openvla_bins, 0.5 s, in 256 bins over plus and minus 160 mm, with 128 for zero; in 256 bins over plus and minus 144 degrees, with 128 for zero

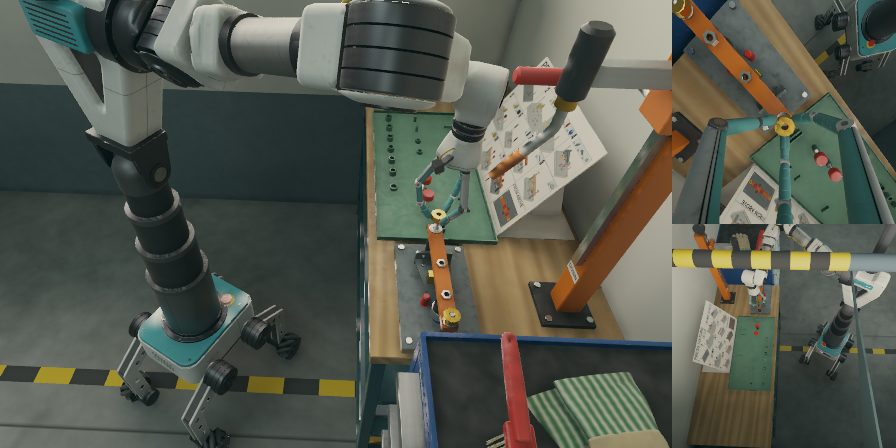R 219 -18 939, -9 71 69, -30 -68 67, 25, tips 0 -17 198, 17 10 198, -16 11 198. Base. Camera 1583, 2 -69 -72

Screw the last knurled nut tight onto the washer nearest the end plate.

128 129 129 128 128 128 32 128 127 129 128 129 128 128 128 128 128 128 128
